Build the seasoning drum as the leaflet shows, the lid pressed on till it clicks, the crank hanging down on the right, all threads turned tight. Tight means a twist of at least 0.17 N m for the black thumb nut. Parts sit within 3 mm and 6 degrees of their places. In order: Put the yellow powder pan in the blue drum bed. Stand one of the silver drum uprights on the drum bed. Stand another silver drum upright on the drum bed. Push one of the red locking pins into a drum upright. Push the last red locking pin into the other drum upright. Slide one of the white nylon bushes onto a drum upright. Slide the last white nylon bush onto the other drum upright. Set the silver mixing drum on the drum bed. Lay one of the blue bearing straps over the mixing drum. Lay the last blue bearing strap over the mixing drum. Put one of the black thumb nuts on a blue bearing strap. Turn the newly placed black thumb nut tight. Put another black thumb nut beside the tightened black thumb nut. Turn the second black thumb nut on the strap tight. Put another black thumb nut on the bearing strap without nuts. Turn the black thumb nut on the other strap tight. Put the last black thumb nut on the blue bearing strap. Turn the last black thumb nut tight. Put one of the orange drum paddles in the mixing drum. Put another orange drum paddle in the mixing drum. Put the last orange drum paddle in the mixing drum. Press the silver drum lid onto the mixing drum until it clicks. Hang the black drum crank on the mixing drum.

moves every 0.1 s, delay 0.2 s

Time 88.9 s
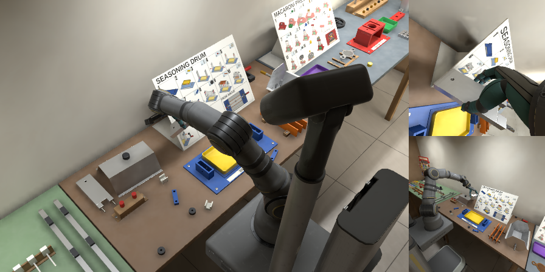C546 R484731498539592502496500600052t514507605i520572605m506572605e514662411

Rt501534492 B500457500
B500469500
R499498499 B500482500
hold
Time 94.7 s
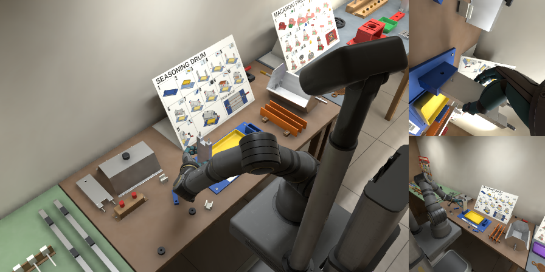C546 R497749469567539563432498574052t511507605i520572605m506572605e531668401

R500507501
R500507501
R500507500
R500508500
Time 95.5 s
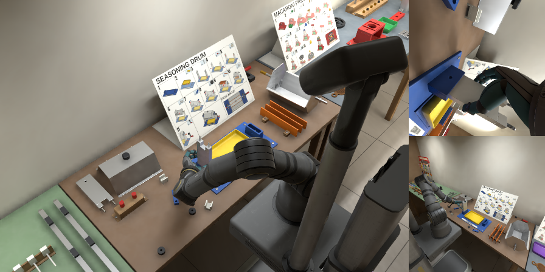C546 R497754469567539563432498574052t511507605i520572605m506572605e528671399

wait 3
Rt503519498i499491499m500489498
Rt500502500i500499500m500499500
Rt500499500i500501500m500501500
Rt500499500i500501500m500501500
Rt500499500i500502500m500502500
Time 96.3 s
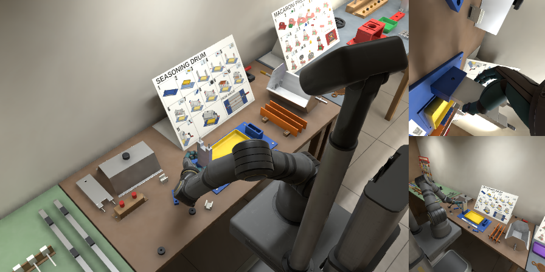C546 R498755469567539563432498574053t511506605i520572605m506573605e527672399

Rt500498500i500502500m500502500
Rt500492499i500508500m500507500
Rt501492500i500508500m500508500
Rt501495500i500505500m499504500
Rt501499500i499500500
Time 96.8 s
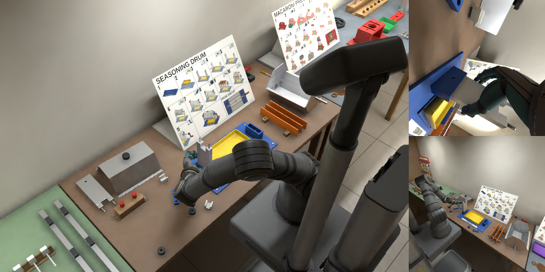C546 R498755469567539563432498574062t511502604i520577605m506577606e527672399

Rt501501500i500499500
Ri500499500
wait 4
R500500502
hold
hold
R493491494i500499500m500499500
R485481487
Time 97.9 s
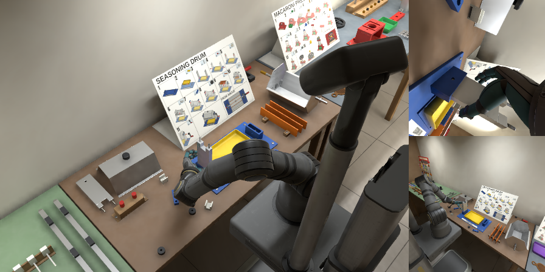C546 R498755469567539563432498574070t513498604i520581605m505581606e527672399

R478463480499499499500
R473449477496498496500
R467443473489495490500
R461446471482491484500
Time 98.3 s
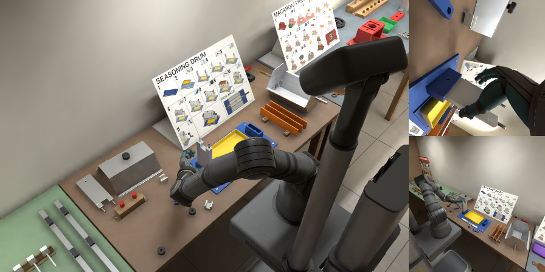C546 R494750466567539563432498573070t513498604i520580605m505580606e529670400

R457462468476487479500
R454480467472484477500
R453497466469481478500
R453509466467478480500
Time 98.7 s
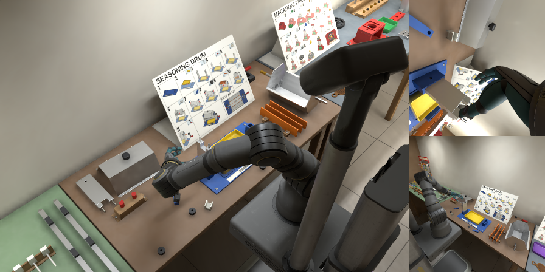C546 R483735457568540562428518567069t513498604i520580605m505580606e534663404

R452517466466476483500
R451520466466474486500
R449522467466473490500
R447522468466472494500
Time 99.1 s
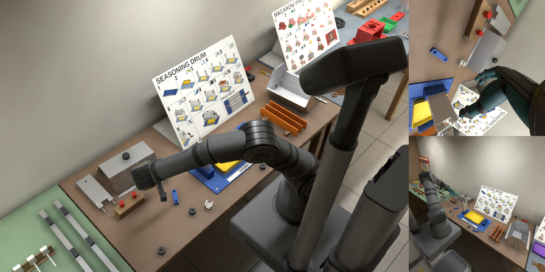C546 R468735446564546562425553539069t513498604i520580605m505580606e529666408

R444521472467471499500
R441519476467470504500
R437516483468470510500
R433512491470471515500
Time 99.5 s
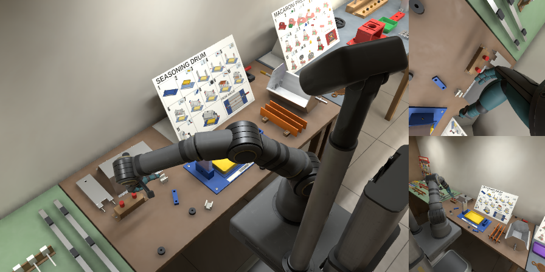C546 R452742436551562560425566496069t513498604i520580605m505580606e521672414

R429509504473473522500
R427507518476476527500
R430509535481480532500
R436513548485485534500
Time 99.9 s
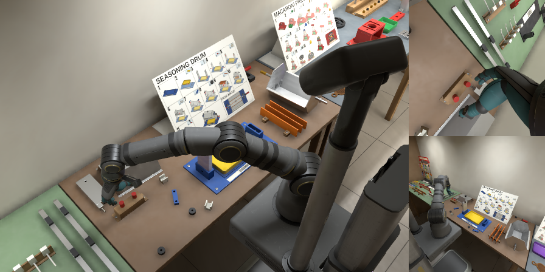C546 R431747431526584548427549453069t513498604i520580605m505580606e514682424

R449524554490491532500
R462535552494495527500
R476541540497498519500
R486541527499499512500
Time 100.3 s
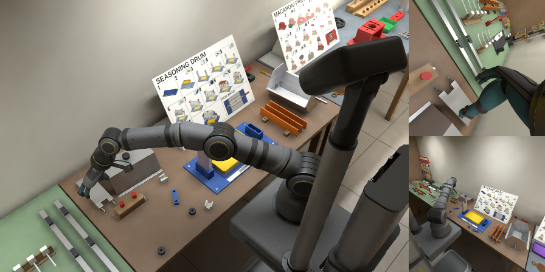C546 R409751442488593534427515433069t513498604i520580605m505580606e510695436

R493531515
R498520508
R500510503
hold
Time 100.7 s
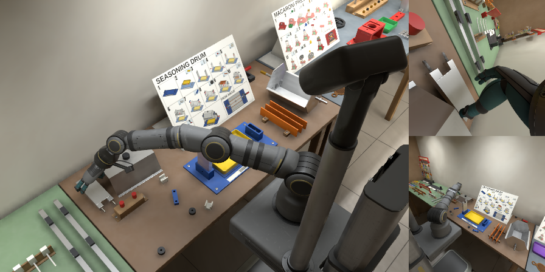C546 R403763452472591531427501431069t513498604i520580605m505580606e509706443

hold
hold
hold
R500507500500501501500
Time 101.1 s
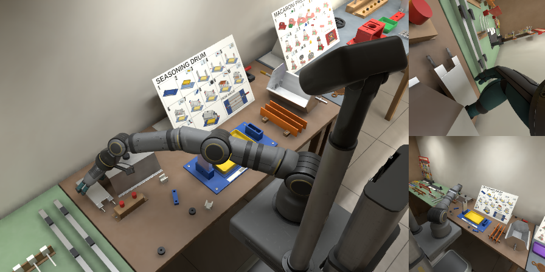C546 R402765453471591531427501431069t513498604i520580605m505580606e509708443

R500514500
R501520500
R501519500
R501513500
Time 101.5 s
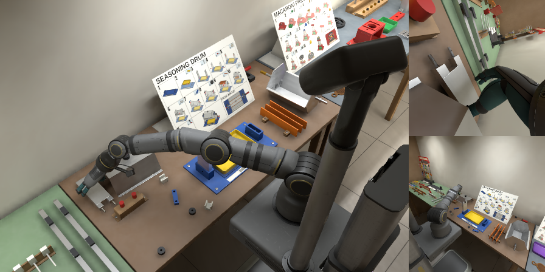C546 R402768452471591531427500432069t513498604i520580605m505580606e509708443

hold
hold
hold
Rt500503500i500498500m500498500
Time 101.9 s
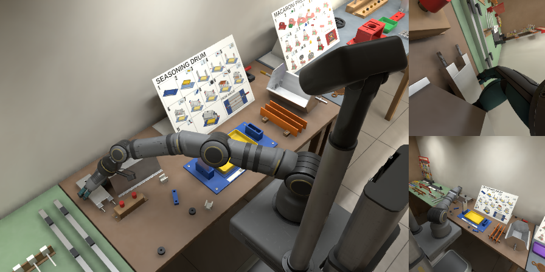C546 R402772452471590531427500432069t513498604i520580605m505580606e508711443

Rt500505500i500496500m500496500
Rt500505500i500495500m500496500
Rt500505500i500495500m500495500
Rt500505500i500495500m500495500
Rt500505500i500495500m500495500
Rt500501500i500495500m500498500
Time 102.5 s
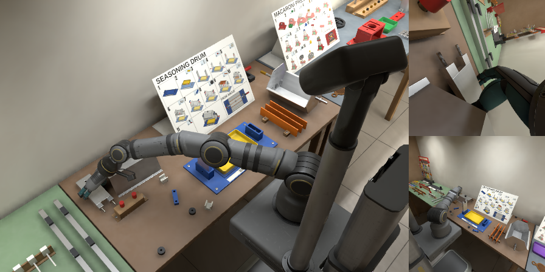C546 R402772452471590531427500432060t513503604i520576605m505576606e508711443

Ri500499500m500499500
Rt500514499i500494500m500494499
Rt501527496i499488499m500487497
R501498501t503536492i499482498m500483496
R501487501m500483496
R501472502499501499500t503535492i499481498m500481496
R504453504497503497500t502535491
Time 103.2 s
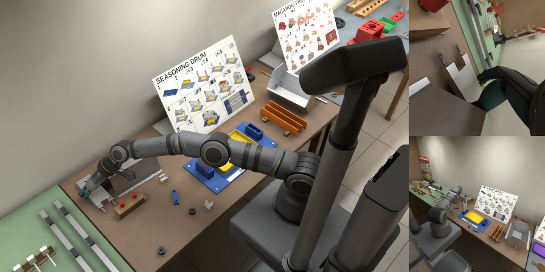C546 R402772452471590531427500432052t513508604i520572605m505572605e508711443

R510441506495506495500
R520436510493510493500
R529438514491512492500
R540444519489514492500
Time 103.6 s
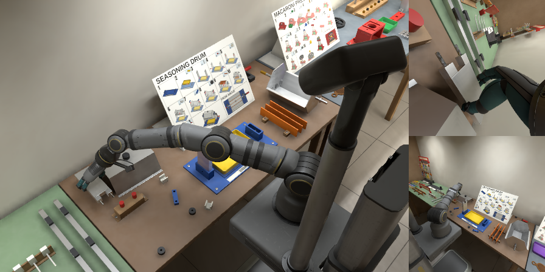C546 R404759453475592529425500434052t513508605i520572605m506572605e509705443

R547452523487515492500
R553459526486517491500
R557465527485517491500e538452510
R559471529483518491500e540457508
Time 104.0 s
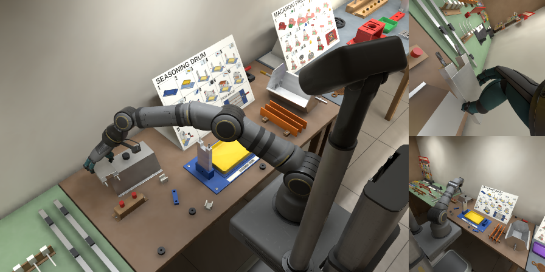C546 R415743459486597521416500446052t513508605i520572605m506572605e516687447

R561475530482519492500
R563479531481519493500
R564482531481520493500
R564485531480520494500
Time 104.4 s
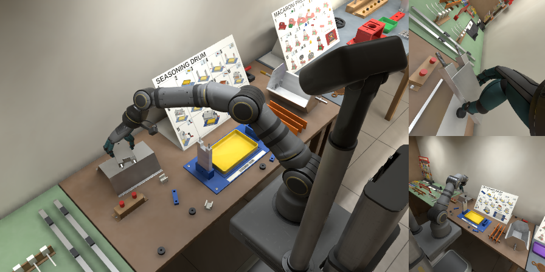C546 R433735467497600506407500463052t513508605i520572605m506572605e528673450

R564488531480520495500
R565490532479521496500
R566492532479521497500
R566494532478521498500
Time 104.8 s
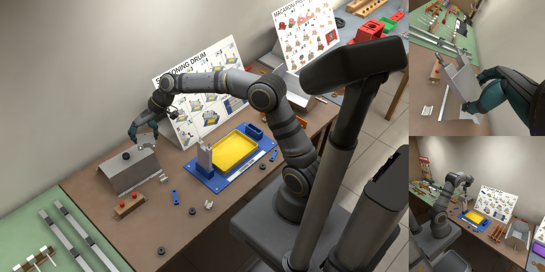C546 R453730475502599485401499484052t513508605i520572605m506572605e541664452

R566495532478521500500
R566497532478521501500
R567498532478521502500
R567500532479521504500
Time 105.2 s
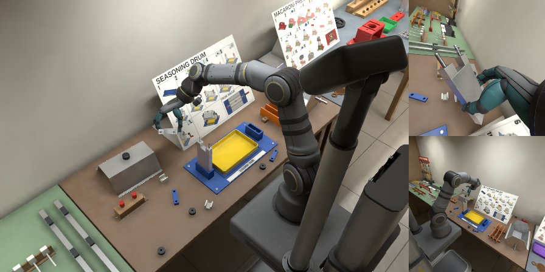C546 R472728484497593464400500506052t512508605i520572605m506572605e552660452

R567501532480521505500
R567503531480520506500
R567504531481520506500t505536491m499481496
R567506530481519507500
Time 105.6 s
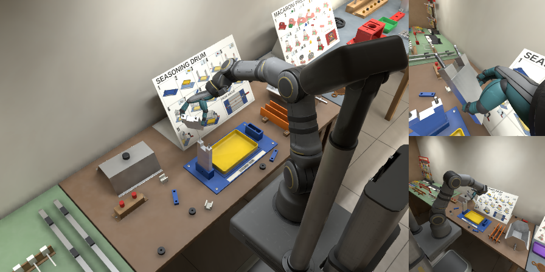C546 R492728493483583446404499528052t512508604i520572605m506572605e561658452

R567507530482519508500
R567508529484518509500
R567510529485517509500
R566512528486516509500
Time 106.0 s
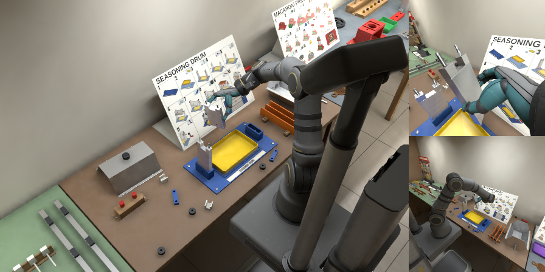C546 R512730502465569436412500548052t513507605i520572605m505572605e568659456

R565514528487516509500
R563517527488515509500
R560520526489514509500
R552523522491511508500
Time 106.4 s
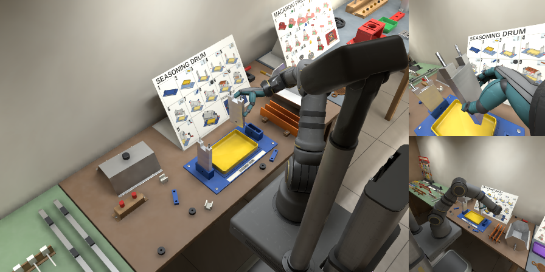C546 R532733510448555435422500562052t513507605i519572605m505572605e576663462

R541525517493509506500
R526519510
R513511505
R505504502
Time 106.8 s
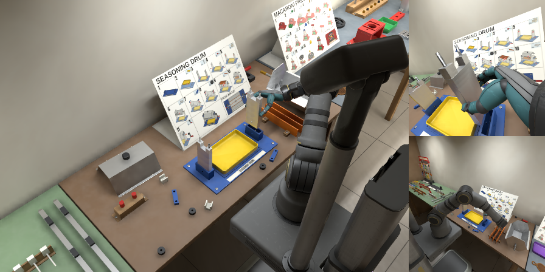C546 R547740517436544437430500571052t513507605i519572605m505572605e584671469

hold
hold
hold
hold
hold
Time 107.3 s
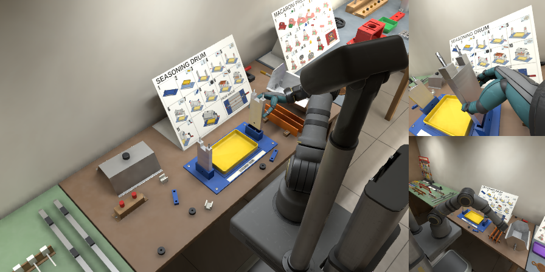C546 R550742518434543438431500573052t513507605i519572605m505572605e586674471

hold
R499498499
hold
hold
R499499500
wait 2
Rt503536491
Rt502536491
Rt501536491
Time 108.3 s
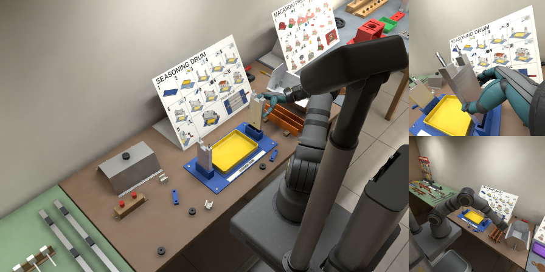C546 R549742518434543438431500573052t513507605i519572605m505572605e585674471

hold
hold
Rt505536491
hold
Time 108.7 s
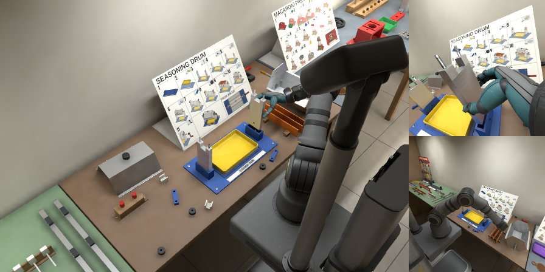C546 R549742518434543438431500573052t510508604i519572605m505572605e585674471

hold
hold
hold
hold
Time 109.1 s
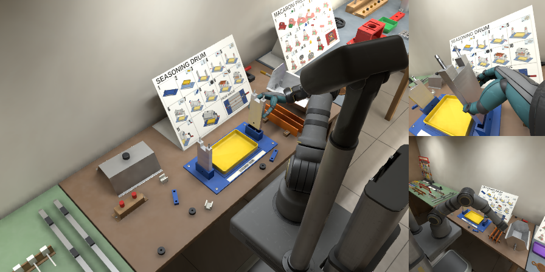C546 R549742518434543438431500573052t510508604i519572605m505572605e585674471

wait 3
R500500500499501500500
R500503500497501500500
R501505501496502500500
R501507501495502500500
R500507501
R500507500
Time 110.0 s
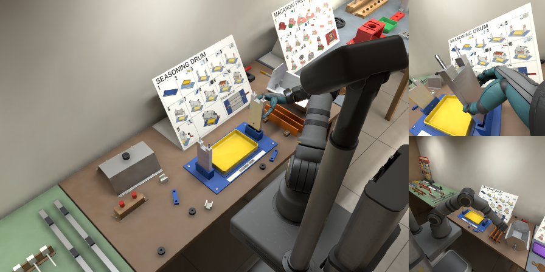C546 R549743518434541438432502573052t510508604i519572605m505572605e586674471

R500507500
R500507500
R500508500
R500508500
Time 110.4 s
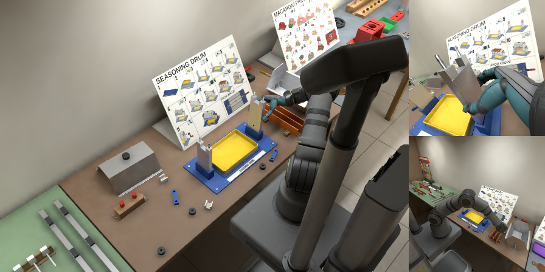C546 R549745518433540437433504574052t510508604i519572605m505572605e586676472

R500508500
R500507500
R500507500
R499507500
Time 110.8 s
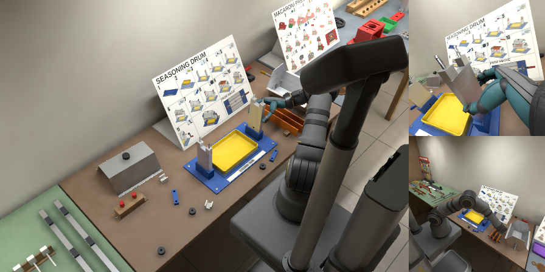C546 R549748518433540437433504574052t510508604i520572605m505572605e586677473

R499507500
R499507500
R500507500
R500507500
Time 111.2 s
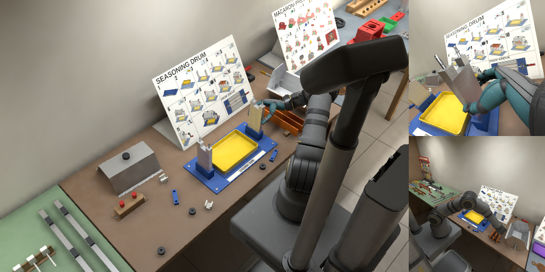C546 R549750518433540437433504574052t510508604i520572605m505572605e587679474

R500507500
R500507500
R500507500
R500506500
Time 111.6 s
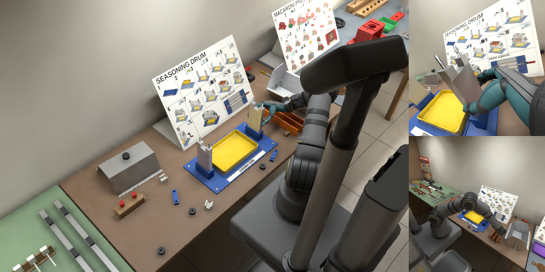C546 R549753518433540437433504574052t510508604i520572605m505572605e587680475

hold
hold
hold
hold
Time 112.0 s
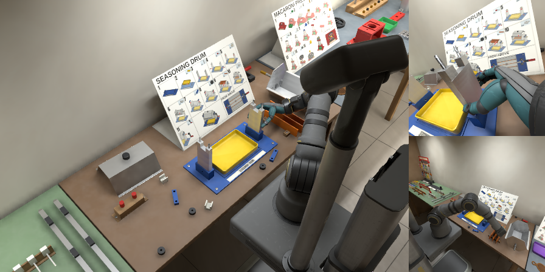C546 R549755518433540437433504574052t510508604i520572605m505572605e587681476

hold
R500500500t503519498i499491500m500490499
Rt499500500i500499500m500499500
Rt500499500i500501500m500501500
Rt500499500i500501500m500501500
Rt500499500i500502500m500502500
Rt500498500i500502500m500502500
Rt501491500i500508500m500508500
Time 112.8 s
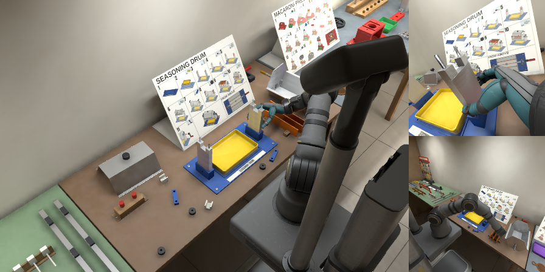C546 R549755518433540437433504574057t511505604i520574605m505575606e587682476

Ri500509500m500509500
R499500500t502495500i500505500m500505500
Ri500499500m500500499
R499499500t501501500m500498499
R499498500
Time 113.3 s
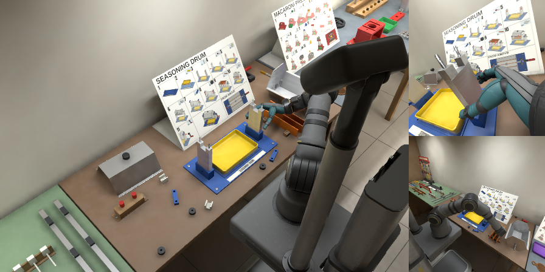C546 R549755518433540437433504574073t512497604i520582605m505582606e587682476

R503494503m500499500
R509489508
R515484514
R518481518
R516482517
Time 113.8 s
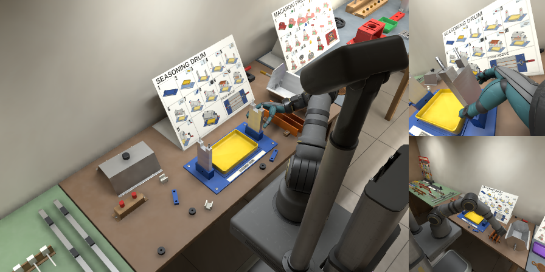C546 R550754518433540437433504574070t512498604i520580605m505581605e587681476

R511488511
hold
hold
hold
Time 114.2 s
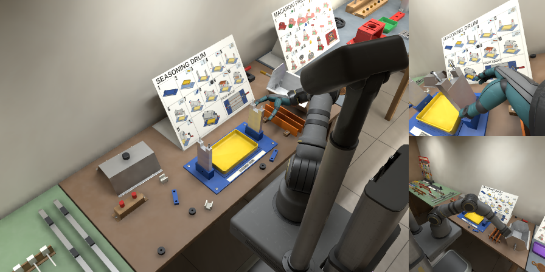C546 R555748523433540437433504574070t512498604i520580605m505581605e588682476

hold
R498487502500499499500t500503500i500498500m500497500
R496473503t500508500i500492500m500491500
R489454504501497498500t500512500i500489500m500488500
R481441504501495497500t500511500i500489500m500488500
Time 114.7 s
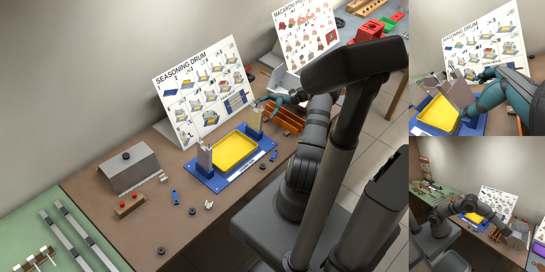C546 R556748524433540437433504574069t513498605i520580605m505580605e589682476

R468434503502492495500t500511500i500489500m500488500
R454435502503489494500t500510500i500490500m500495500
R441442499504486493500t500503500i500495500m500495500
R430450494505484492500t500503500i500497500m500497500
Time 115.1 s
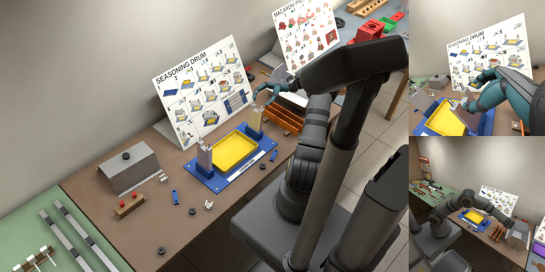C546 R551732525437542435430505571042t513511605i520566606m505565605e585675472

R423460489507483492500i500498500m500499500
R420468484508482491500t501512498i500492499m500495499
R418476478509482492500t500502500i500498500m500499500
R418481474509482493500i500501500
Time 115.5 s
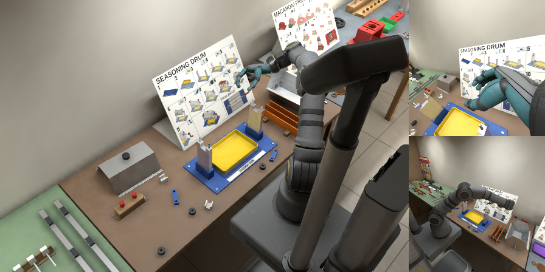C546 R533716524452551428420508559031t513517605i520560606m505561605e576669469

R418487469510482494500
R420491464510483495500
R421495460511483495500
R424498456511484496500
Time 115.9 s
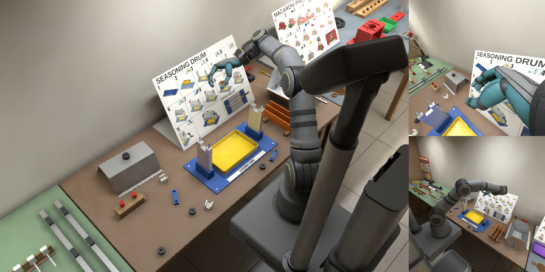C546 R508710517471561426411511544027t513519605i520559605m505559605e565668467

R426501452511484497500
R429504449511484498500
R432507445511484499500
R436510442511484500500
